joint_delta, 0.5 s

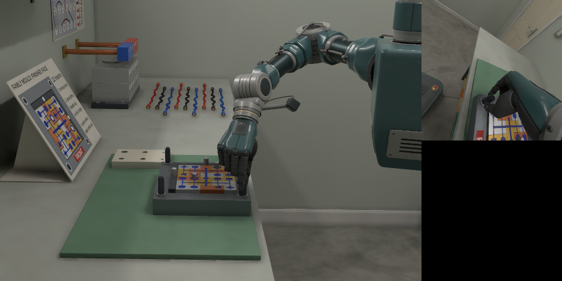R joints 96 58 -111 129 96 -39 -21, 370 -51 938, 0 2 -100, 9 100 2, 8, tips 15 30 125, 15 60 126, 7 45 63, -10 42 56, -22 42 51. Torso joints 697. Base. Camera 162 1100 1382, 23 -93 -29, -97 -25 2

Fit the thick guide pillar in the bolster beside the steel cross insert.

R500500500500500500500518t500487499i500516499m500499507r500499504l501498505 B500500500
